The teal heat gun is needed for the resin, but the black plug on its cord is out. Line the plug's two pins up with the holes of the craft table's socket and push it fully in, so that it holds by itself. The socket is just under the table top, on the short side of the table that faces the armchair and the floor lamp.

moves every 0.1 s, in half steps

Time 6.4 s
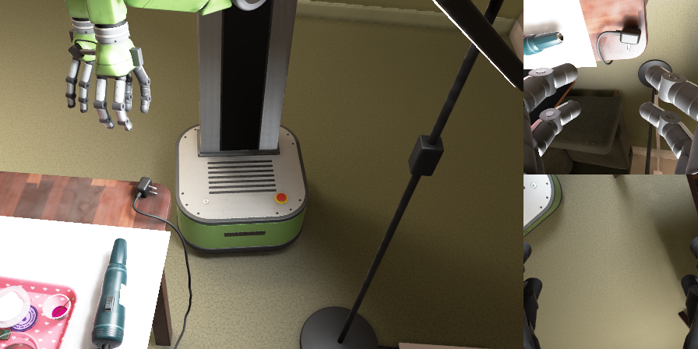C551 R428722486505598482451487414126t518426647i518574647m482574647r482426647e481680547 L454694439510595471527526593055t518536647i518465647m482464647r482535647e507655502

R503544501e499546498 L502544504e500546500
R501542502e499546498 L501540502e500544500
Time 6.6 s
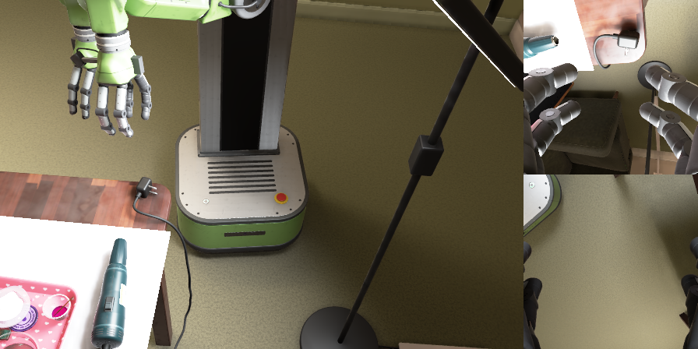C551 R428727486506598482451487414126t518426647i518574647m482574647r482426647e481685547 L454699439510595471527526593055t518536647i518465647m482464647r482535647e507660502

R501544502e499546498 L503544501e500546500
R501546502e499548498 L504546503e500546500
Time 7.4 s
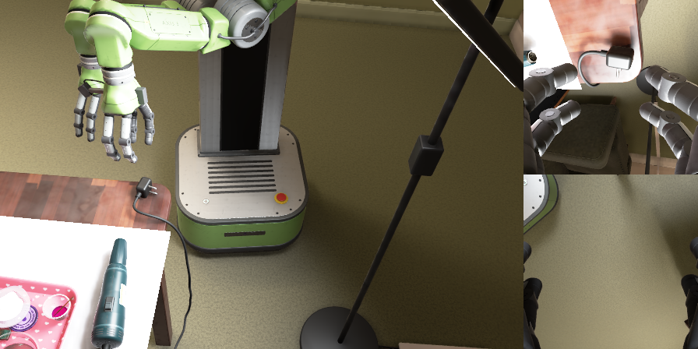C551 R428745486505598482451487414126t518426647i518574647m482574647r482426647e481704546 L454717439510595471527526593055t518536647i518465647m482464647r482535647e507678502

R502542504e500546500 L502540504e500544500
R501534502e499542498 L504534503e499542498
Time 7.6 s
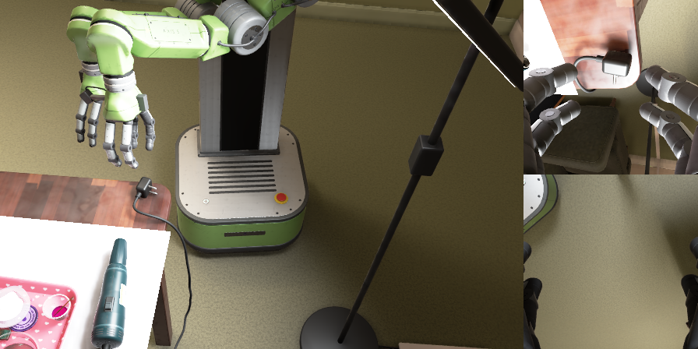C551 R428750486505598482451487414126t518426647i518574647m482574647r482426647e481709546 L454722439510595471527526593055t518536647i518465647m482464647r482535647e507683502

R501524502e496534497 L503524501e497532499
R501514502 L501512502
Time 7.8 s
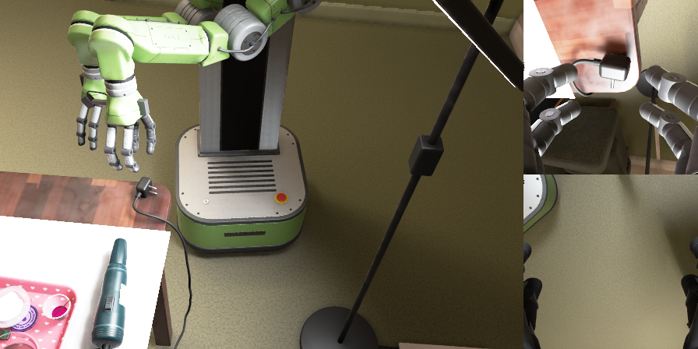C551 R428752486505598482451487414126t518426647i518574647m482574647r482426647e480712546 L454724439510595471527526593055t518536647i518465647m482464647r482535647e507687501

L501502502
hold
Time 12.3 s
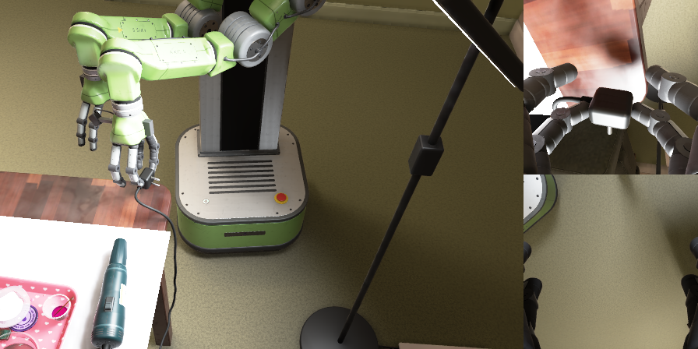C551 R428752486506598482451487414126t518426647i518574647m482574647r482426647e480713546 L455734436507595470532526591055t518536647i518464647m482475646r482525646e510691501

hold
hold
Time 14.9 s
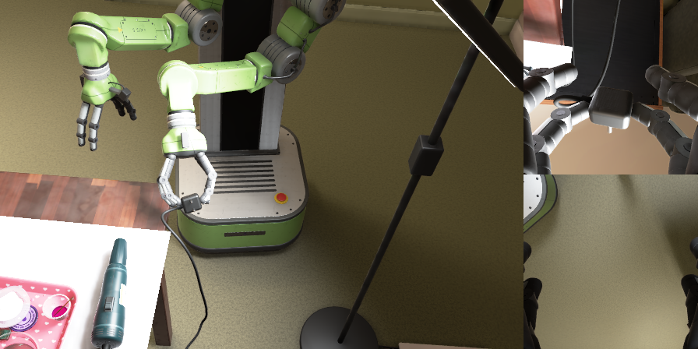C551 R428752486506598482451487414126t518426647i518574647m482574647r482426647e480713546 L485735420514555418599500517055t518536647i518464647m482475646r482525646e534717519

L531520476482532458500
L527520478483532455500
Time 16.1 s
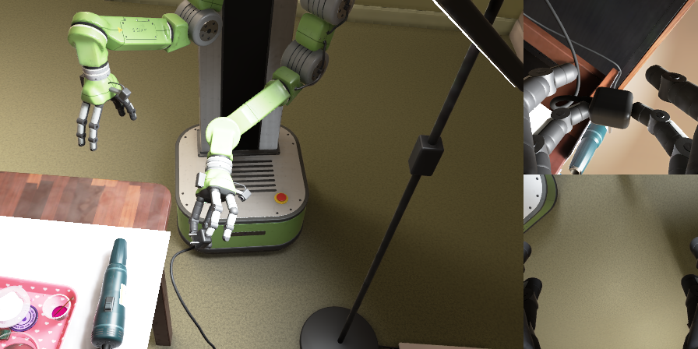C551 R428752486506598482451487414126t518426647i518574647m482574647r482426647e480713546 L496750407492523403548416476055t518536647i518464647m482475645r482525646e550725526

L504532494487528455500
L500532496487528453500
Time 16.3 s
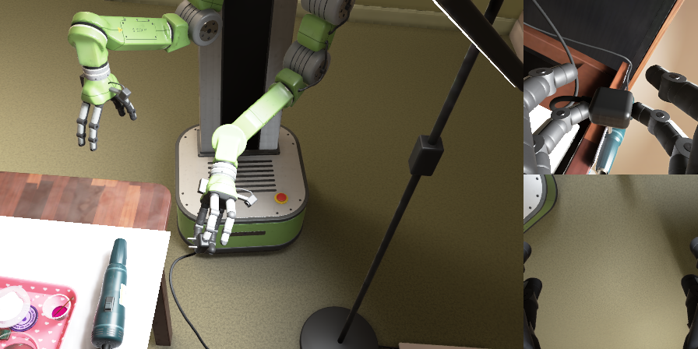C551 R428752486505598482451487414126t518426647i518574647m482574647r482426647e480713546 L496754406486521403531408476055t518536647i518464647m482476645r482525646e551725527

L499532498489528454500
L497526499491522462500
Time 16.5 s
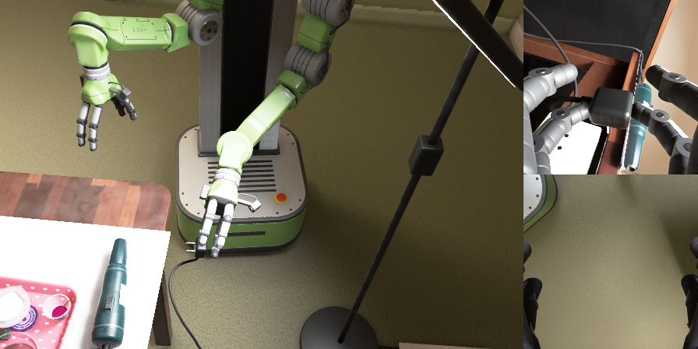C551 R428752486505598482451487414126t518426647i518574647m482574647r482426647e480713546 L496756406481520404517404477055t518536647i518464647m482476645r482525646e552725526

L498520501493516472500
L498510501496510487500
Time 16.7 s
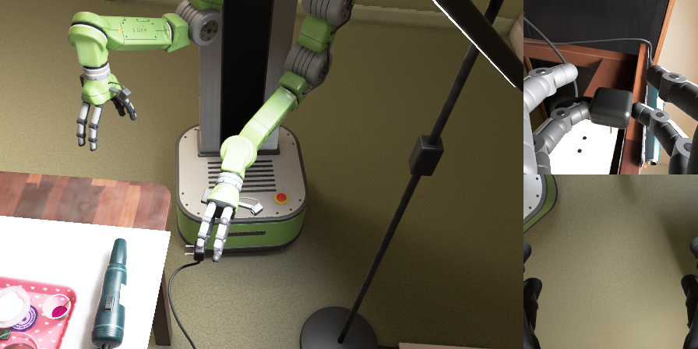C551 R428752486505598482451487414126t518426647i518574647m482574647r482426647e480713546 L495760406476520405501402479055t518536647i518464647m482476645r482525646e552725526

hold
hold
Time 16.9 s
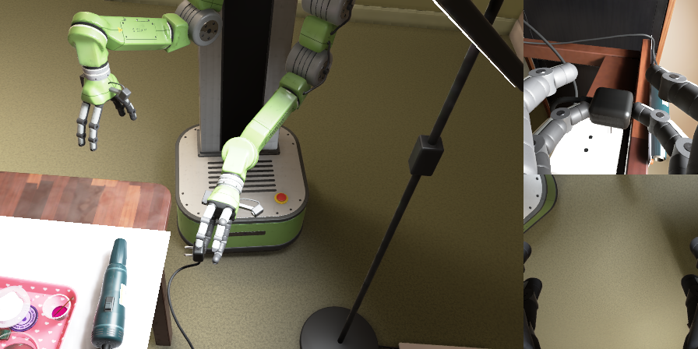C551 R428752486505598482451487414126t518426647i518574647m482574647r482426647e480713546 L495760406475520405498402480055t518536647i518464647m482476645r482525646e552725526

hold
hold
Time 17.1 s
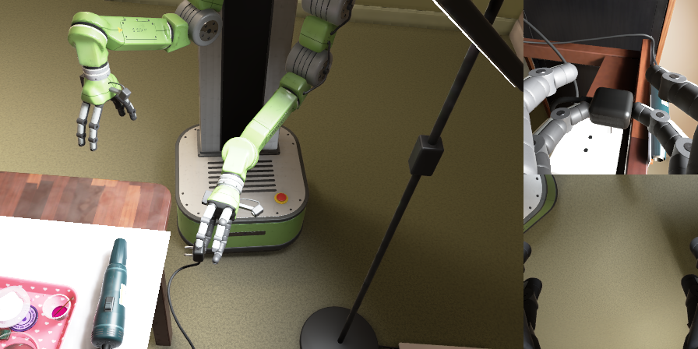C551 R428752486505598482451487414126t518426647i518574647m482574647r482426647e480713546 L495760406475520405499402480055t518536647i518464647m482476645r482525646e552725526

hold
hold
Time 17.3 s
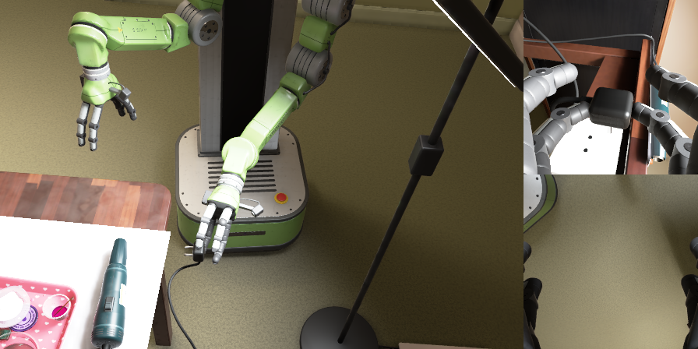C551 R428752486505598482451487414126t518426647i518574647m482574647r482426647e480713546 L495760406475520405499402480055t518536647i518464647m482476645r482525646e552725526

hold
hold
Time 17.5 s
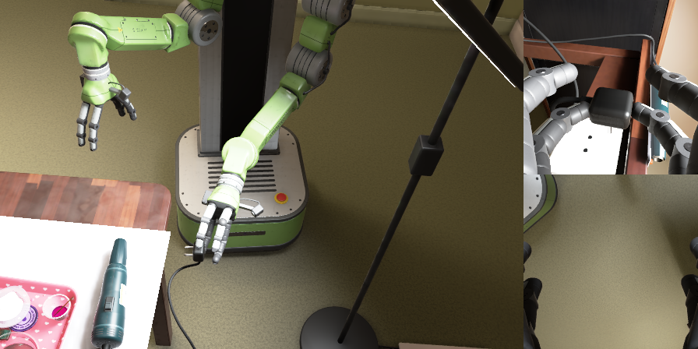C551 R428752486505598482451487414126t518426647i518574647m482574647r482426647e480713546 L495760406475520405499402480055t518536647i518464647m482476645r482525646e552725526

hold
hold
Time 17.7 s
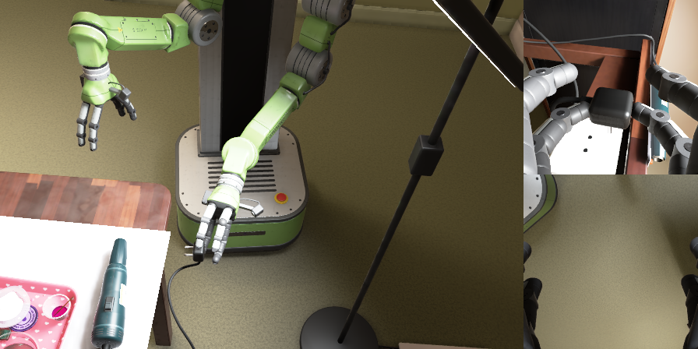C551 R428752486505598482451487414126t518426647i518574647m482574647r482426647e480713546 L495760406475520405499402480055t518536647i518464647m482476645r482525646e552725526

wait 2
R503504501e500506500 L501504502e501508502
R503516501e500518500 L501516502e501520502
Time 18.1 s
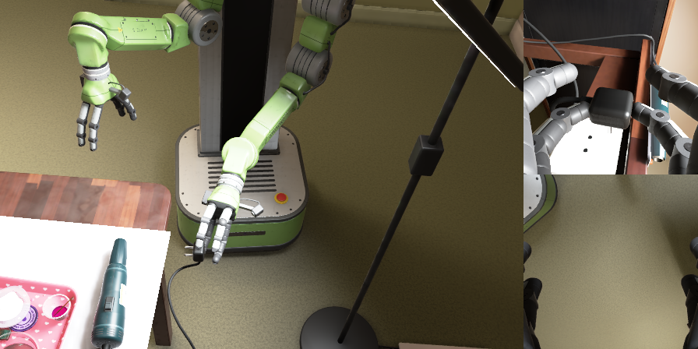C551 R428753486505598482451487414126t518426647i518574647m482574647r482426647e480713546 L495760406475520405499402480055t518536647i518464647m482476645r482525646e552725526

R501530502e500532500 L501530502e501534502
R501536502e500538500 L501536502e500538500
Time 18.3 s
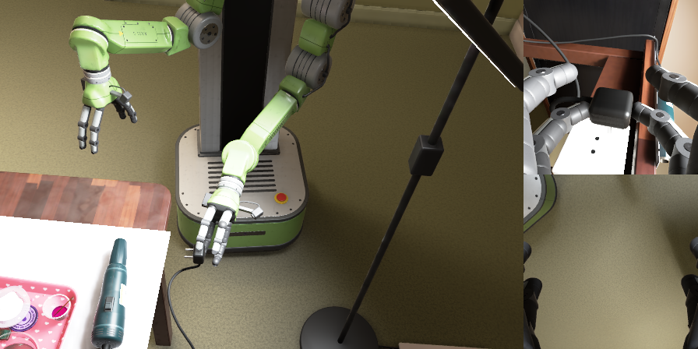C551 R428755486505598482451487414126t518426647i518574647m482574647r482426647e480716546 L495763406475520405499402480055t518536647i518464647m482476645r482525646e552729526

R501530502e500532500 L501530502e500532500
Re500518500 Le500518500
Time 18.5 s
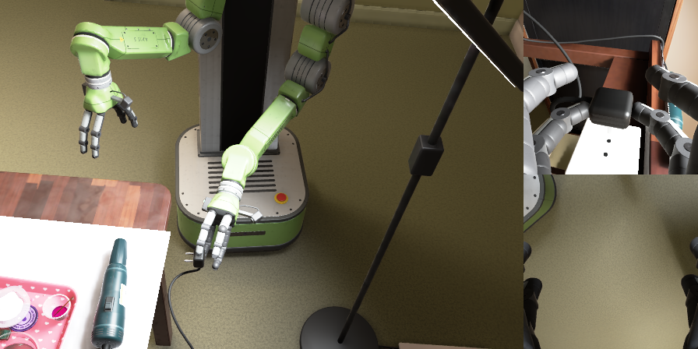C551 R428760486505598482451487414126t518426647i518574647m482574647r482426647e480720546 L495767406475520405499402480055t518536647i518464647m482476645r482525646e552732526

hold
hold
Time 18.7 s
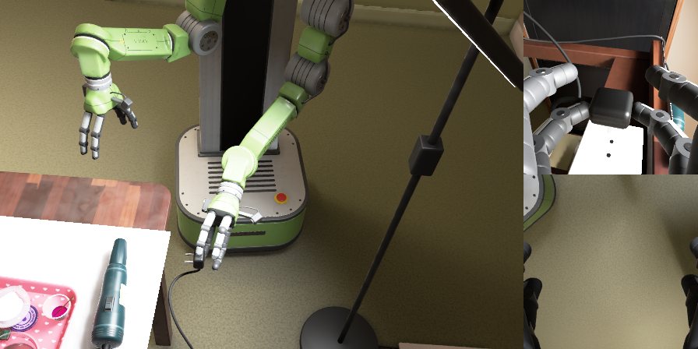C551 R428760486505598482451487414126t518426647i518574647m482574647r482426647e480721546 L495768406475520405499402480055t518536647i518464647m482476645r482525646e552733526

hold
hold
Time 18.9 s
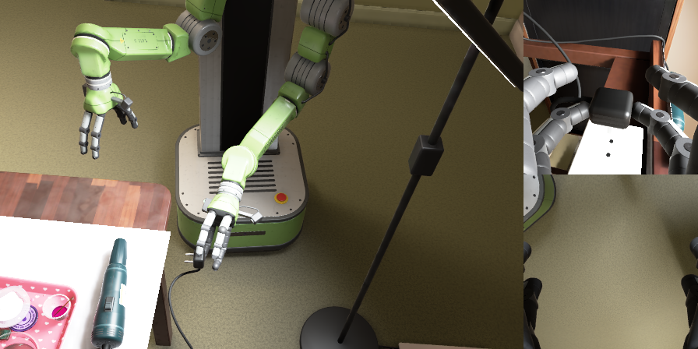C551 R428760486505598482451487414126t518426647i518574647m482574647r482426647e480721546 L495768406475520405499402480055t518536647i518464647m482476645r482525646e552733526

L489498501500502500500
L477498502500504500500
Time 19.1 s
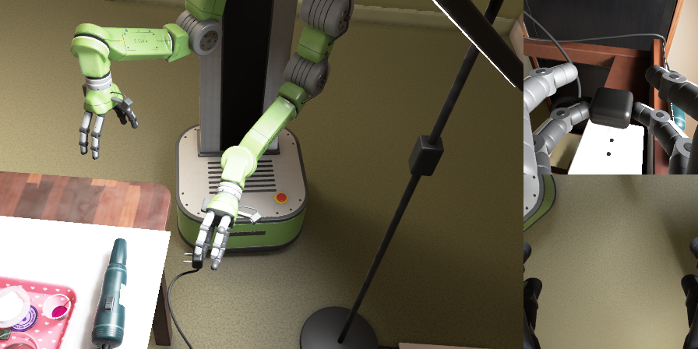C551 R428760486505598482451487414126t518426647i518574647m482574647r482426647e480721546 L494768406475520405499402480055t518536647i518464647m482476645r482525646e552733526

L461498503500506500500
L455498504500508500500
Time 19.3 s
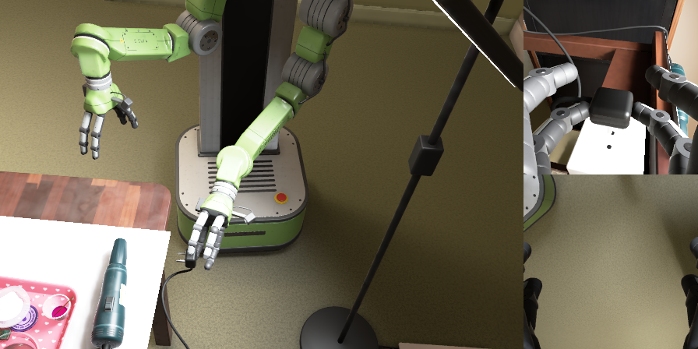C551 R428760486505598482451487414126t518426647i518574647m482574647r482426647e480721546 L490768406473520406498402480055t518536647i518464647m482476645r482525646e551732525

L460498504
L469498504
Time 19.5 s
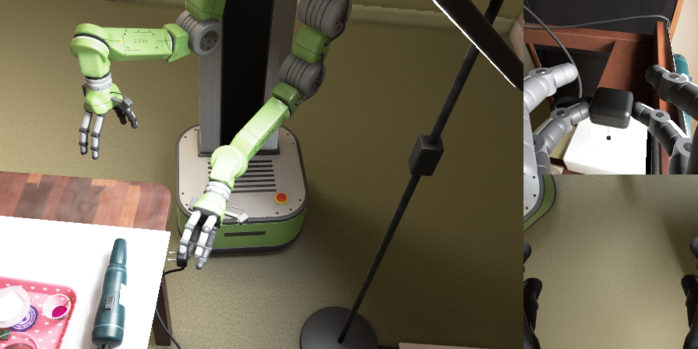C551 R428760486505598482451487414126t518426647i518574647m482574647r482426647e480721546 L485768406471520406498402480055t518536647i518464647m482476645r482525646e549732523

L484498503
hold
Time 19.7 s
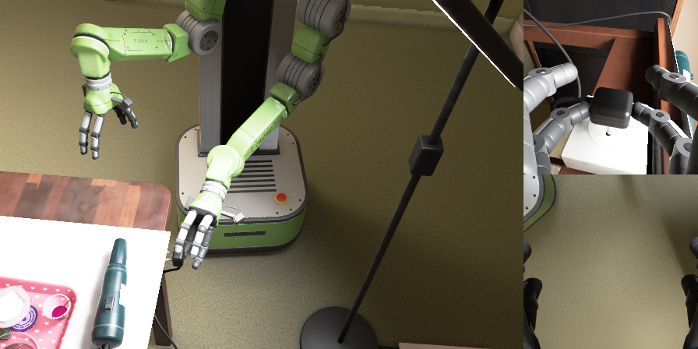C551 R428760486505598482451487414126t518426647i518574647m482574647r482426647e480721546 L483767406471520406498402480055t518536647i518464647m482476645r482525646e547731522

hold
L501498502
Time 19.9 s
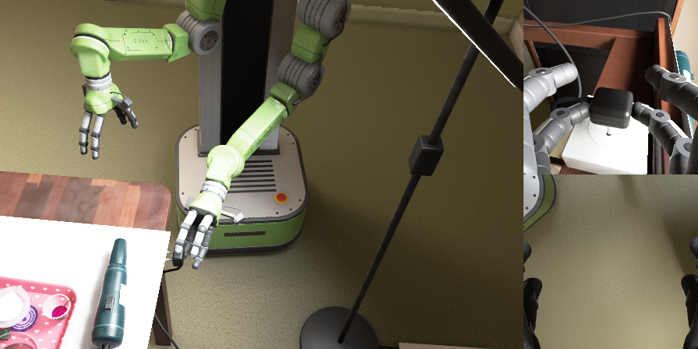C551 R428760486505598482451487414126t518426647i518574647m482574647r482426647e480721546 L484767406471520407498402480055t518536647i518464647m482476645r482525646e548731522

hold
hold
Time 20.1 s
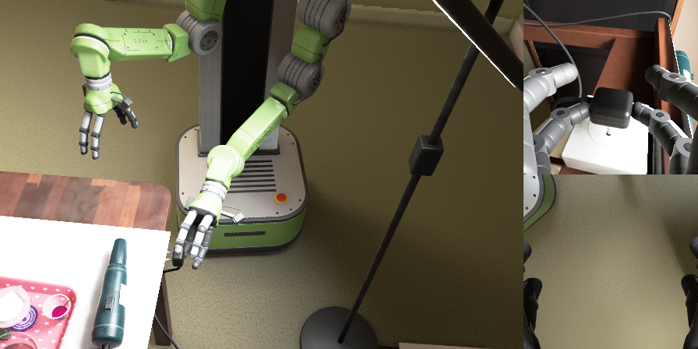C551 R428760486505598482451487414126t518426647i518574647m482574647r482426647e480721546 L483767406471520407498402480055t518536647i518464647m482476645r482525646e547731522

hold
L498500501498498501500
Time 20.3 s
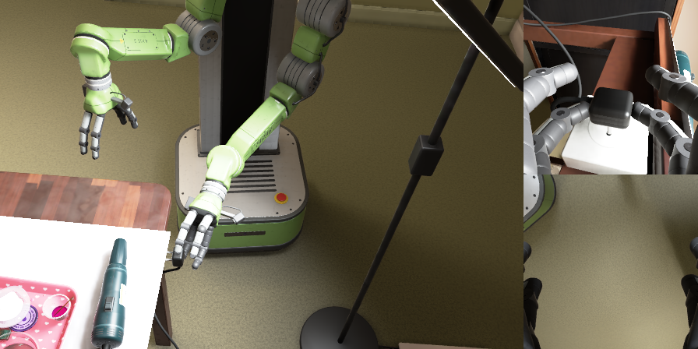C551 R428760486505598482451487414126t518426647i518574647m482574647r482426647e480721546 L483767406471520406498402480055t518536647i518464647m482476645r482525646e547731522

L496502500498496501500
L491500500
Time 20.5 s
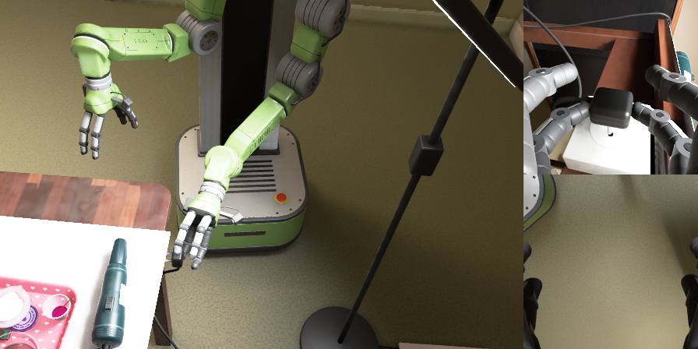C551 R428760486505598482451487414126t518426647i518574647m482574647r482426647e480721546 L483768406472519406498402480055t518536647i518464647m482476645r482525646e547731522

L489498501
L487498502
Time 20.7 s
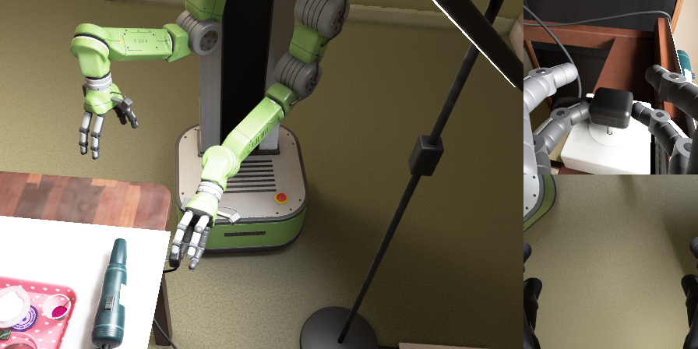C551 R428760486505598482451487414126t518426647i518574647m482574647r482426647e480721546 L481768406472519406498402481055t518536647i518464647m482476645r482525646e546730521

L486498502
L484498503
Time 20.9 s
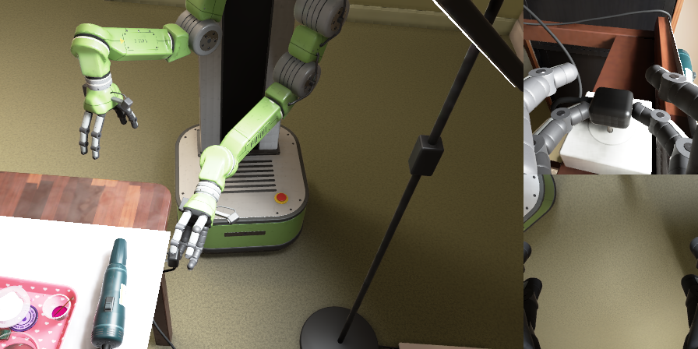C551 R428760486505598482451487414126t518426647i518574647m482574647r482426647e480721546 L481768406473519406498402480055t518536647i518464647m482476645r482526646e545730520

L481498502
L483498501
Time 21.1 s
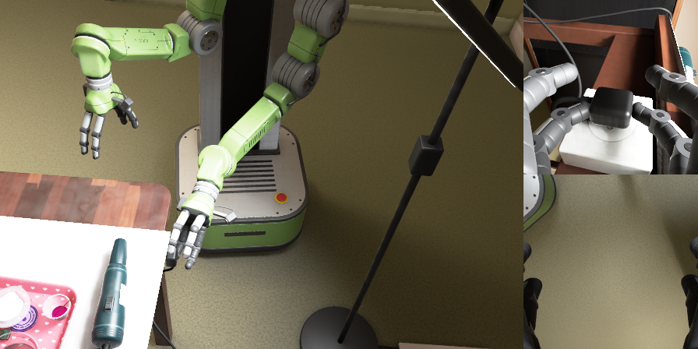C551 R428760486505598482451487414126t518426647i518574647m482574647r482426647e480721546 L479768406472519406498402481055t518536647i518464647m482476645r482526646e544729520

hold
R501500502
hold
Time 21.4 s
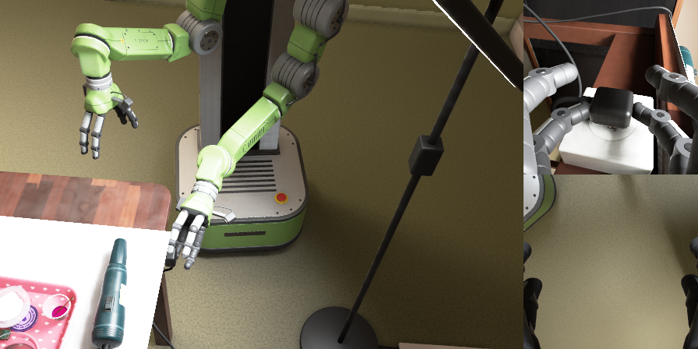C551 R428760486505598482451487414126t518426647i518574647m482574647r482426647e480721546 L479768406472519406498402481055t518536647i518464647m482476645r482526646e544729520

Lm500513496r500486496
L498498501m500505499r500495499
L500498500m500499500r500501500
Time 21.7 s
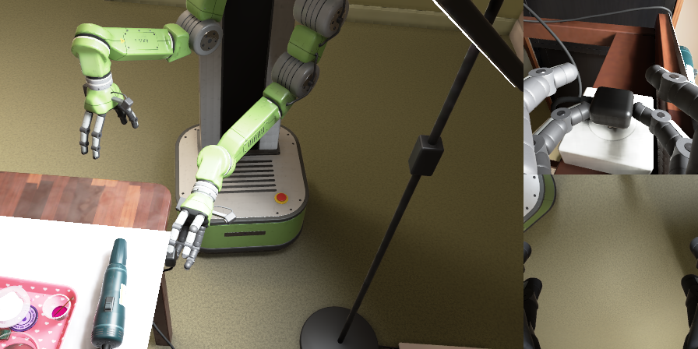C551 R428760486505598482451487414126t518426647i518574647m482574647r482426647e480721546 L479768406472519406498402481055t518536647i518464647m482476645r482526646e544729520

L500498500t500502500i500498500r500501500
L503498501t500503500i500497500m500498500r500501500
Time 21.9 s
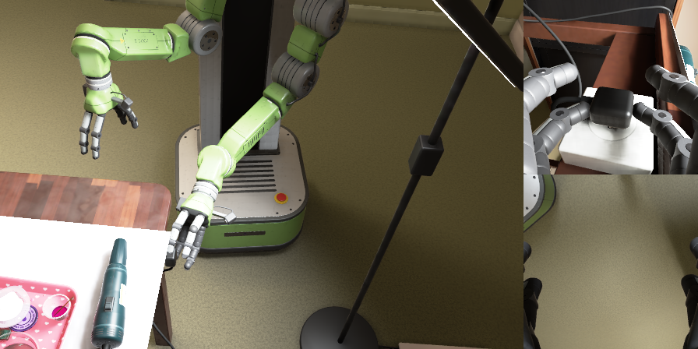C551 R428760486505598482451487414126t518426647i518574647m482574647r482426647e480721546 L479768406472519406498402481056t518536647i518464647m482475645r482528646e544729520

L515500499t500502500i500498500r500501500
R501498502 L530504499t500499500i500501500
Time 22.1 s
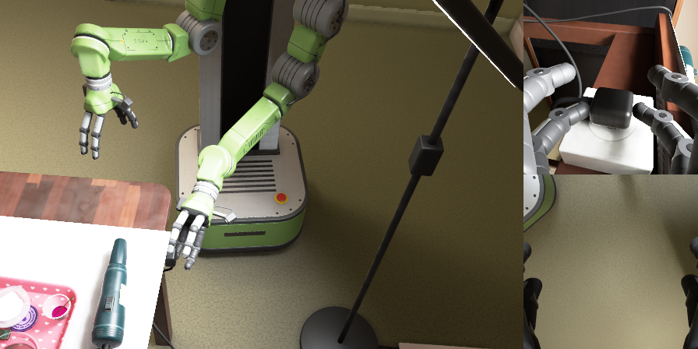C551 R428760486506598482451487414126t518426647i518574647m482574647r482426647e480721546 L480768406472519406498402481060t518538647i518463647m482474645r482528646e544730520

L543522502t500498500m500499500
L544536503
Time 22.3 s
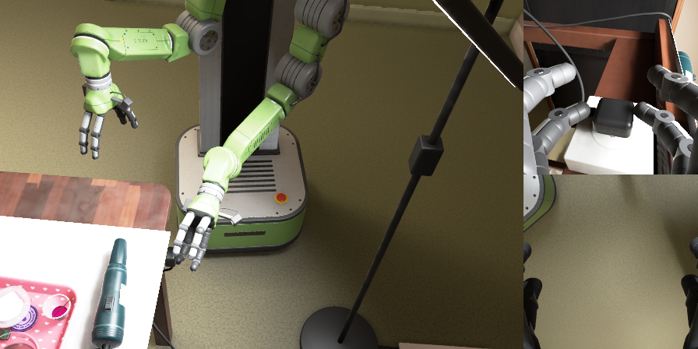C551 R428760486506598482451487414126t518426647i518574647m482574647r482426647e480721546 L482769406472519406498402481059t518538647i518463647m482474645r482530646e546730521

L519538507
L489524505m500493501r500505500
